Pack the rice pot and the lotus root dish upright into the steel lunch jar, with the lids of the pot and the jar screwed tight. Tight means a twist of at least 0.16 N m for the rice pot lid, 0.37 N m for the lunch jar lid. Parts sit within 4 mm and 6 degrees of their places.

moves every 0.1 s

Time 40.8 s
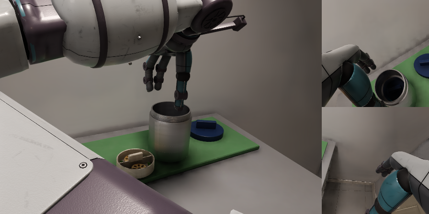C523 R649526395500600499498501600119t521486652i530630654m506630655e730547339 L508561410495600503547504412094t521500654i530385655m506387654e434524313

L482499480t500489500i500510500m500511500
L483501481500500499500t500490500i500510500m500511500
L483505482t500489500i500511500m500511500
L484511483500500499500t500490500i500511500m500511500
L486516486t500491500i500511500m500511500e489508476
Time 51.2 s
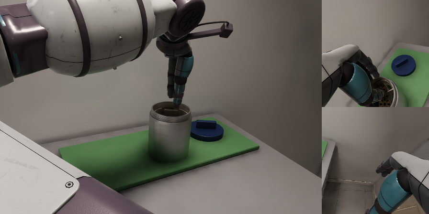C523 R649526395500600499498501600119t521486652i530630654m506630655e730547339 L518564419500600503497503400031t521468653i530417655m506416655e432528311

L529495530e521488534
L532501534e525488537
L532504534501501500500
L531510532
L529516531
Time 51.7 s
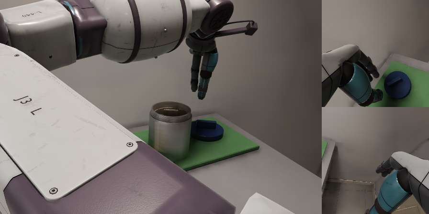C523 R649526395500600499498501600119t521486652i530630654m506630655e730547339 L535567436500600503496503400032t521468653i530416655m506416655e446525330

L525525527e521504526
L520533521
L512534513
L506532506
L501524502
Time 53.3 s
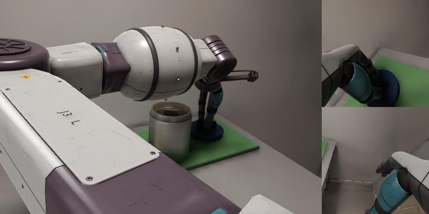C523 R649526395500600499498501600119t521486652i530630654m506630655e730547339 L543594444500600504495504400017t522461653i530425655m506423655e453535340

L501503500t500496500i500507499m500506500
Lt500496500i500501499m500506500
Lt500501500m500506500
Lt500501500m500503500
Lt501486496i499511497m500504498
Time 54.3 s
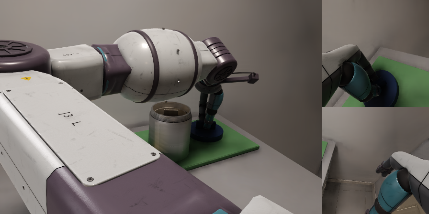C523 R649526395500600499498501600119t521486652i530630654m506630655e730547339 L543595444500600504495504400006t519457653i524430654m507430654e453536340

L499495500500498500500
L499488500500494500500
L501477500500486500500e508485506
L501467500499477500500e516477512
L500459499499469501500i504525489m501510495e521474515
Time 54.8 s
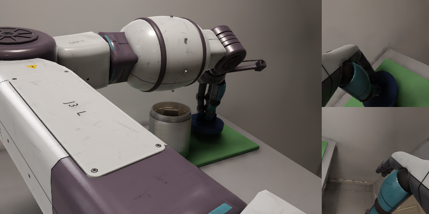C523 R649526395500600499498501600119t521486652i530630654m506630655e730547339 L542586444500600503515503401006t519457653i525430655m506431654e456530342

L499455497500462501500e528472519
L496455493500457501500e531470519
L491456490499456501500e532472518
L486458485499456501500i498522489m500512494e529464511
L480465478499456501500e526450501
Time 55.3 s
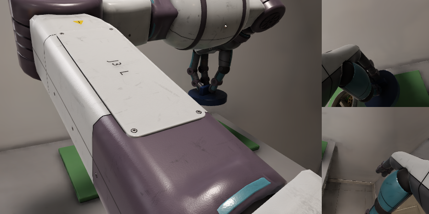C523 R649526395500600499498501600119t521486652i530630654m506630655e730547339 L538564440499600502580502440007t521458653i534432654m506429655e470515350

L475472473499456501500e523445494
L471480470499456501500t507463484i490515493m501514493e516455490
L469488468499456501500e515456487
L467493467498455501500t510463484i491517492e515453482
L469496470498459501500e513460483
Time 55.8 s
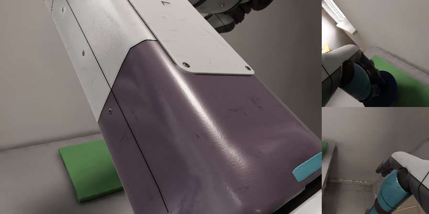C523 R649526395500600499498501600119t521486652i530630654m506630655e730547339 L522555424497600500598503518006t517457653i531432654m506428654e478489343

L474500474498466500500i498522490m500514494e507475487
L481504481499474500500e503487493
L489508490499482500500t512464485m500511495e501497499
L495508496498490500500
hold
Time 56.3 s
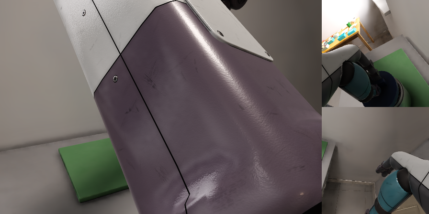C523 R649526395500600499498501600119t521486652i530630654m506630655e730547339 L514557415498600498582503557006t519457653i532431655m505430654e479483339

hold
hold
hold
L498500501500500501500
L497501502501500503500t512464485i497524489
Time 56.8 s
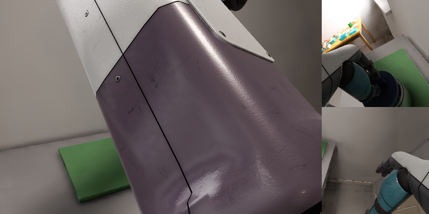C523 R649526395500600499498501600119t521486652i530630654m506630655e730547339 L513557415497600497581504558006t519457653i532431655m505430654e479483339

L497502502502500504500
L497503501501500504500
L498504500
L500505500
L500506500
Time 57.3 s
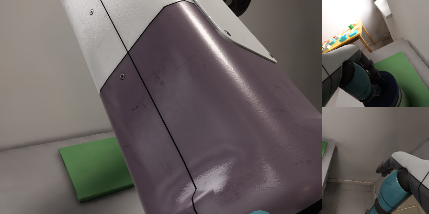C523 R649526395500600499498501600119t521486652i530630654m506630655e730547339 L512559416492600499581507558007t520458653i532431655m505430654e480483340

L500506500
L500505500
L500505500
L500506500t512463484i497525488
L500506500
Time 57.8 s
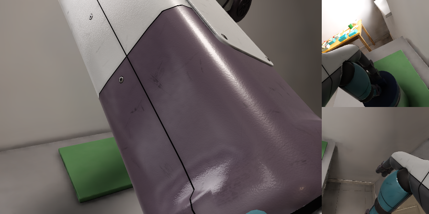C523 R649526395500600499498501600119t521486652i530630654m506630655e730547339 L512562416492600499581507558007t520458653i532431655m505430654e480485341

L500505500
L500505500501500500500
L500505500
L500505500t512463484i501525488m501508496
L500505500
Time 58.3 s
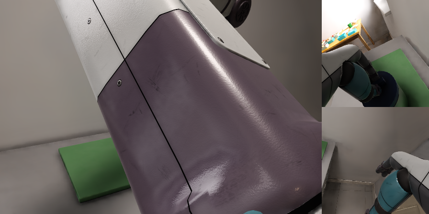C523 R649526395500600499498501600119t521486652i530630654m506630655e730547339 L512565416492600500581507558006t520458653i528430655m505432654e479486341

L500506500
L500506500e503500502
L500500500
hold
hold
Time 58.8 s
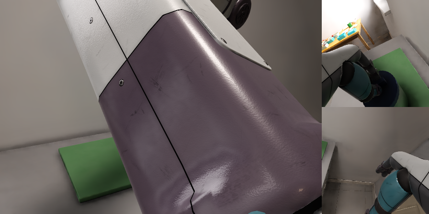C523 R649526395500600499498501600119t521486652i530630654m506630655e730547339 L512566416492600500581507558006t521458653i531430655m506431654e479486341

hold
hold
Li498526488
hold
L499502500500504497500
L498505500500510493500
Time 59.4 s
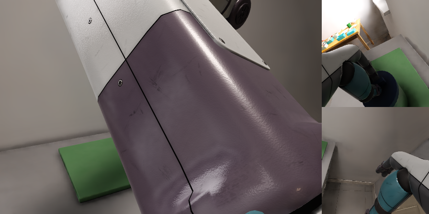C523 R649526395500600499498501600119t521486652i530630654m506630655e730547339 L512566416494600500583506556006t521458653i527430655m505431654e478486341

L499507501500520493500
L499508501499531497500
L500509502499536499500i502526488m501506497
L501510502499537500500
L500511502500538500500
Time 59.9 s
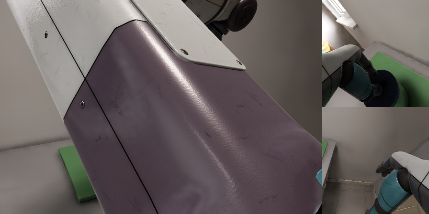C523 R650526395500600500498500600119t521486652i530630654m506630655e730547339 L512567416499600500600501505006t523458653i529430655m506433653e468487333

L500511502500538500500t503464485i500525490m500508496
L500511502499538499500
L500512502499538499500
L500512501499537500500
L500513501499537500500
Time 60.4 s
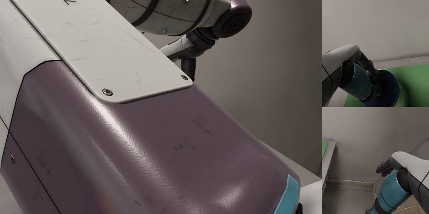C523 R649526395500600500498500600119t521486652i530630654m506630655e730547339 L513567416499600500580501439006t522458653i531431655m505432653e452493321

L500512501499538500500
L500512500499538499500
L499513500499538499500
L499513500499536500500
L499513500499527500500
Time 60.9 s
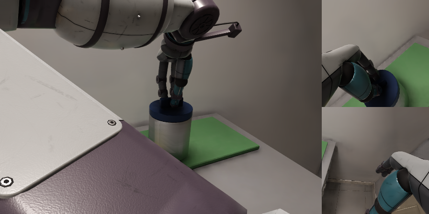C523 R649526395500600500498500600119t521486652i530630654m506630655e730547339 L514567416499600500528500404006t522458653i531431655m505432654e437505309

L498513501499518499500
L498513501499514499500
L498513501499512500500
L498513501499512500500
L498514501499513500500
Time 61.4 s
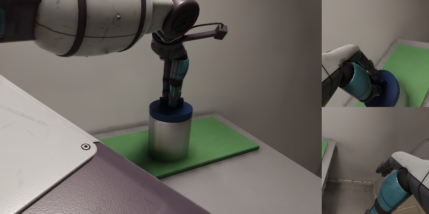C523 R650526395500600500498500600119t521486652i530630654m506630655e730547339 L514567416500600501497501400006t522458653i531431655m505432654e433511305

L498514500499513500500
L498514501499512501500
L498514501499516501500
L498514500498526501500
L498514500498534500500
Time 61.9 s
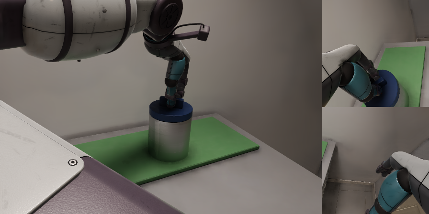C523 R650526395500600500498500600119t521486652i530630654m506630655e730547339 L514567416499600501463500407006t521458653i531431655m505432654e431515303

L497514500499537500500
L497514500499537501500
L497514501498537501500
L497514501498536501500
L497514501499535500500
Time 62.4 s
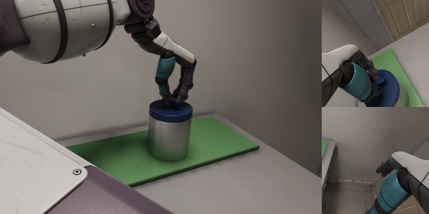C523 R650526395500600500498500600119t521486652i530630654m506630655e730547339 L514567415500600501413500451006t522458653i531431655m505432654e432523310

L497514501499526500500
L497514502499512501500
hold
L497514502499501501500
hold
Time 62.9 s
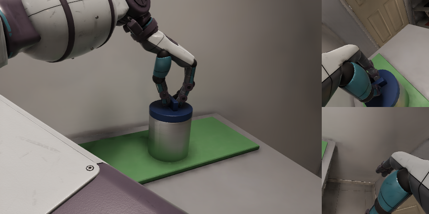C523 R650526395500600500498500600119t521486652i530630654m506630655e730547339 L514567415500600501404500473006t522458653i531431655m505432654e435525314

hold
L500500501499499500500t502481494i499512495m501505498
L501498500499498501500t499500500i500501500m500501500
L500499500500498501500t500500499i500499500m500499500
L500497499500497500500t500500499
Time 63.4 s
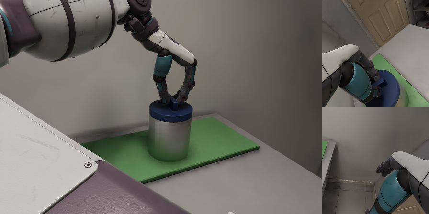C523 R649526396500600499498501600119t521486652i530630654m506630655e730547339 L514566415500600499404500471009t521460654i531431655m506431654e434524314

L500490499500492500500i500499499m500499499
L500483500500485500500t501500500i500499500
L500483500501475500500t501504500i500495500m500496499e494488483
L500488500501466500500t500506500i499490500m500491500e493486479
L499491499501462500500t500508500i499489500m500488501e494487480
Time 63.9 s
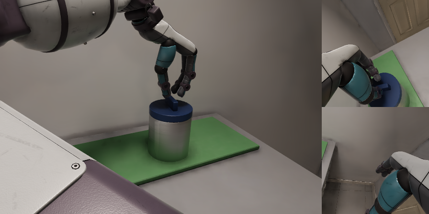C523 R649526395500600499498501600119t521486652i530630654m506630655e730547339 L514560415499600499422499438018t522464653i531425655m505425653e432520308

L500496499500463500500t500504500i499492500e496491486
L500500500501463500500e497502494
L500501501501463500500e498511502
L500501500501461500500e501516511
L500500500500459501500e506514520
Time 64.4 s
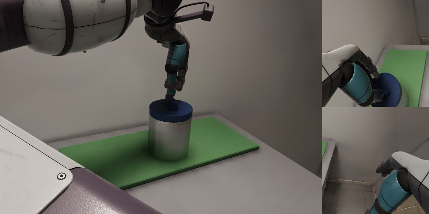C523 R649526395500600499498501600119t521486652i530630654m506630655e730547339 L514559415500600499482499402031t522468653i530417655m506417655e431521306

L500500500500456501500
L501501501500453501500
L501500501500449502500e526480537
L501501500500445502500
L500500500500444502500e537479544
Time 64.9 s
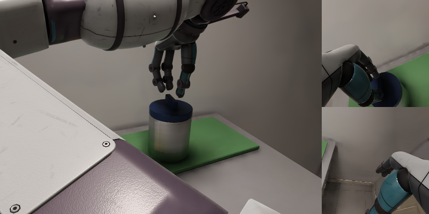C523 R649526395500600499498501600119t521486652i530630654m506630655e730547339 L513559415502600500567499426031t522468653i530417655m506417655e442517322

L500501501499449502500
L501500501498455502500e536469529
L500503500498458501500e539452519
L499504499499458502500e539451514
L499509499499462502500e535467515
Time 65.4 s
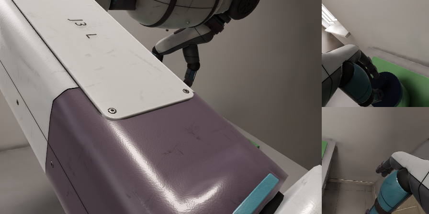C523 R649526395500600499498501600119t521486652i530630654m506630655e730547339 L513560415501600500600499503031t522468653i530417655m506417655e461499335

L500513500499471501500e525483513
L499515501499481500500e515495510
L499511501499490500500
L500506500499496500500
hold
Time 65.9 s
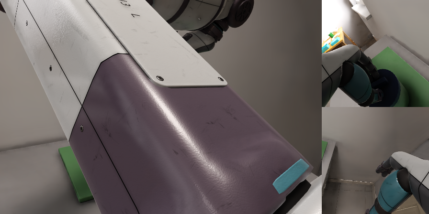C523 R649526395500600499498501600119t521486652i530630654m506630655e730547339 L513566415500600499594500535031t522468653i530417655m506417655e468496339

L500500499
hold
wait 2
Lt500498500i500502500m500501500
Lt500495500i500505500m500505500
Lt500495500i500506500
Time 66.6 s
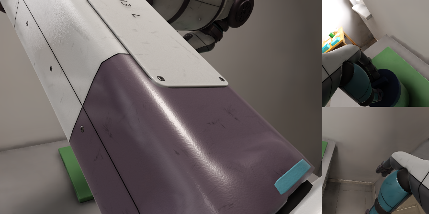C523 R649526395500600499498501600119t521486652i530630654m506630655e730547339 L513566415500600499594501535027t522466653i530419655m506418655e468496339

Lt500496500i500506500m500505500
Lt500496500i500506500m500505500
Li500506500m500505500
Lt499496500i500506500m500505500
Lt499496500i500506500m500505500
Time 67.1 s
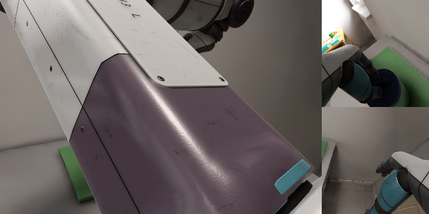C523 R649526395500600499498501600119t521486652i530630654m506630655e730547339 L513566415500600499594501535013t522460653i530428655m506426655e468496339

Lt500496500i500501499m500506500
L501501500t500497499i500505498m500502499
L501504501t502484495i499513495m501505497
L501507501t503472489i499521492m501509495
L500509500t504466485i499525489m501512494
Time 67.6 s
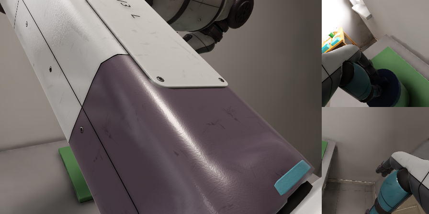C523 R649526395500600499498501600119t521486652i530630654m506630655e730547339 L513566415500600499594501535007t521457653i530430655m506428654e468496340

L500511500t504467486
L500513501t504468486
L501516500
L501519500
L500521500
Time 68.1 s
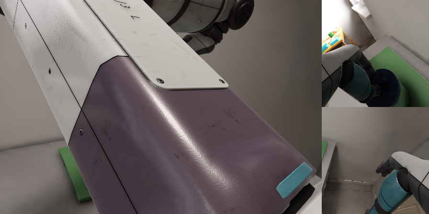C523 R649526394500600500498500600119t521486652i530630654m506630655e730547339 L513567415499600500594500535006t521457652i527430654m506429653e468497340

L501522500
L501523501
L501524501
L500525501498509500500
L500525501498520500500
L500525501498528500500
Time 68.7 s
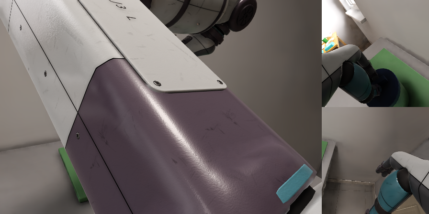C523 R650526394500600500498500600119t521486652i530630654m506630655e730547339 L513567415499600500597501526006t522456652i527430654m506430653e466497338

L500525502498534500500
L499525502498537499500
L499526502498538499500
L500526503498538499500
L500527503498538499500
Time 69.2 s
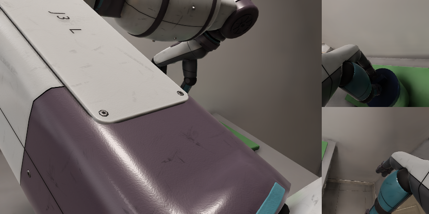C523 R650526394500600500497500600119t521486652i530630654m506630655e730547339 L513567415499600500590501457005t523455651i526428655m506431652e453500328

L500527503498538499500
L500527502498538500500
L501527502498537500500
L501528503498537499500
L501528502498538499500
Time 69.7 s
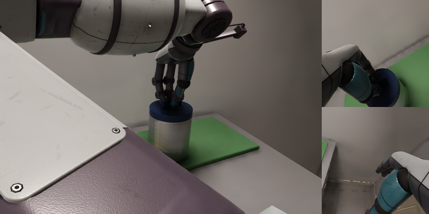C523 R649526394500600500497500600119t521486652i530630654m506630655e730547339 L513567415498600501548501412005t522455651i526429655m506430653e438510314

L501528502498538499500
L501528502497538499500
L502529502497538499500
L502529502498537499500
L502529501498537500500
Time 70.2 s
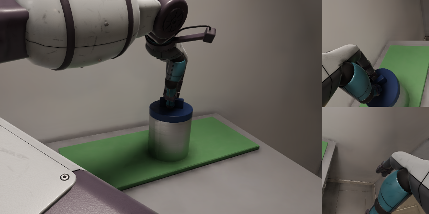C523 R649525394500600500498500600119t521486652i530630654m506630655e730547339 L513568415499600501480501402006t521456651i526429654m506430653e430521305

L502529501497537500500
L502529501497538500500
L502529501497538500500
L502530501497537500500
L503530500497537501500
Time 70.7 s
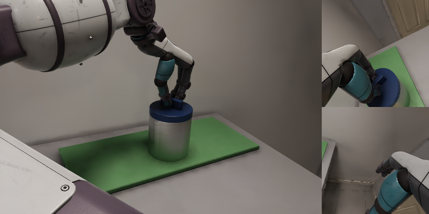C523 R649526394500600500498500600119t521486652i530630654m506630655e730547339 L513568416500600502418501442005t524456652i525428655m506434652e431527309

L503529500497535501500
L503529500496527501500
L501529499496518501500
hold
Lt498468487m500502499
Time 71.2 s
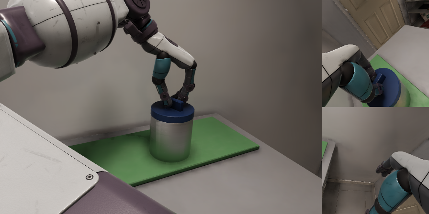C523 R650526394500600500498500600119t521486652i530630654m506630655e730547339 L514568416501600501402501478004t528457652i525428654m506437650e435530317

L499529499498502502500
hold
hold
hold
L499529500498504502500
L499529499498510502500
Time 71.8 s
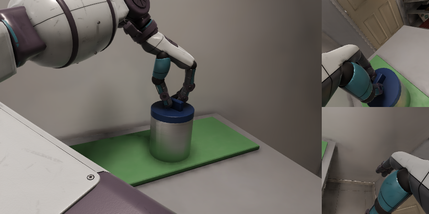C523 R650526394500600500498500600119t521486652i530630654m506630655e730547339 L514568416501600501402502482004t529457652i525428654m506437650e435530317

L499529499498515502500
L499529499497514502500
L499529499497511502500
hold
hold
